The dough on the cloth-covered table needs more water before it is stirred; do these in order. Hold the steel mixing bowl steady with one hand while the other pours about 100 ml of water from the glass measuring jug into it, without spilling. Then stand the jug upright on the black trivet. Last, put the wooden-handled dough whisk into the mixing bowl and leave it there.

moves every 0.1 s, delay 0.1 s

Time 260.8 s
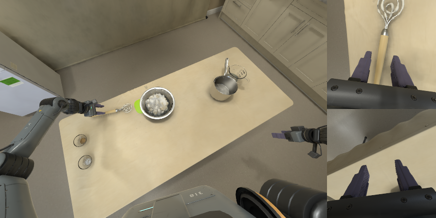C569 R674668271496598519402500481055e649572195 L389689319529592527523521405042e380594233

hold
hold
hold
hold
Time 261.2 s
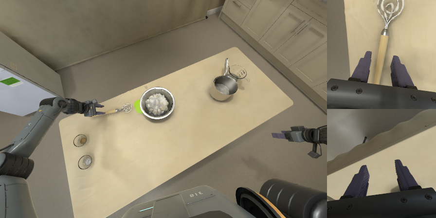C569 R674668271496598519402500481055e649572195 L389689319529592527523521405042e380594233

hold
hold
hold
hold
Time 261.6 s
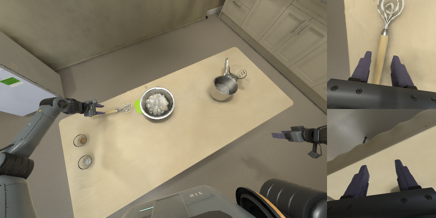C569 R674668271496598519402500481055e649572195 L389689319529592527523521405042e380594233

hold
hold
hold
hold
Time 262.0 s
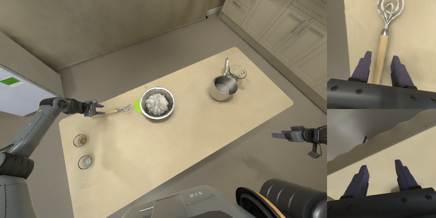C569 R674668271496598519402500481055e649572195 L389689319529592527523521405042e380594233

hold
L502505501499500500500
L504513503497500499500
L508523506494501499500
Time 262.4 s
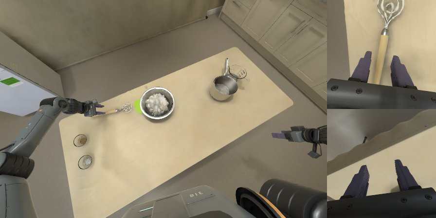C569 R674668271496598519402500481055e649572196 L390690319529592527523520405042e380595234

L511530509493501498500
L511530509493500498500
L508529506494500499500e555515539
L506522506496500500500e550516527
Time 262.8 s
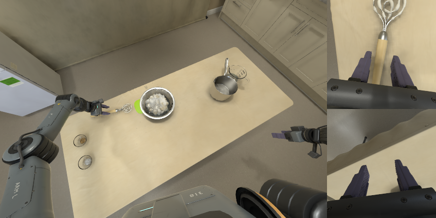C569 R674668271496598519402500481055e649572195 L393700322532593518523511403042e396599249

L504516506498500501500e534515513
L502513503
L502512501499500500500
L502508501
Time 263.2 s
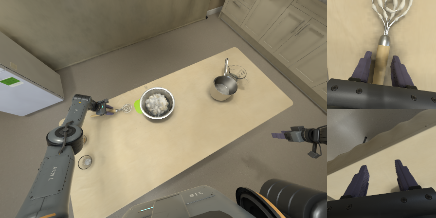C569 R674668271496598519402500481055e649572195 L396710324532594513523506403042e412605257

L502504501
L501503501501500500460
L501503500501500500460
L501503500501500500460
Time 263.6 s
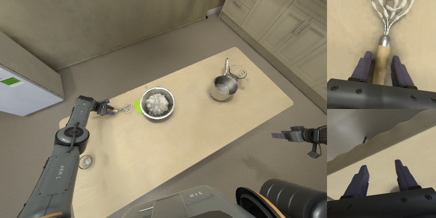C569 R674669271496598519402500481055e649572196 L397711324532594512522505403043e414608257

hold
hold
L501502504502500501469
hold
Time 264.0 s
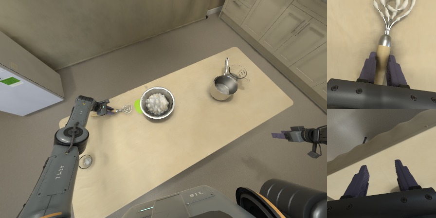C569 R674669271496598519402500481055e649572196 L397711324532594511522504403025e414607257

hold
hold
hold
hold
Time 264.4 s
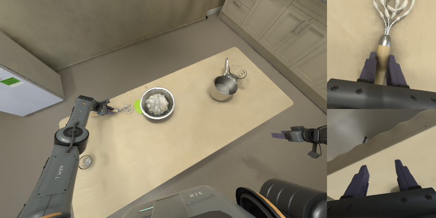C569 R674669271496598519402500481055e649572196 L397711325532594512522505403025e414607257

hold
hold
hold
L500496499500499500500e489491500
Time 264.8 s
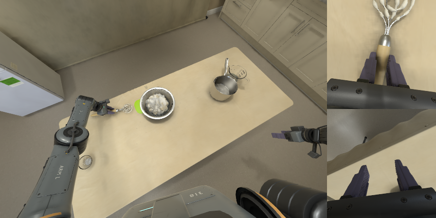C569 R674669271496598519402500481055e649572195 L397711325532594512522505403025e414607257

L501488499e475479498
L501473501e461467494
L502460501e455459489
L504452501
